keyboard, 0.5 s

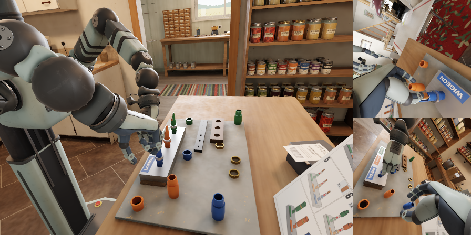R -87 240 322, -1 100 2, 74 0 67, 31, tips 12 18 104, 20 61 105, 5 62 105, -9 34 55. L -97 333 481, 21 98 -5, 22 0 98, 15, tips 11 -20 104, 12 -59 106, 5 -36 62, -8 -34 56. Base. Camera 460, -3 45 89, 100 8 0

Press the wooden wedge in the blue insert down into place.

L> f9
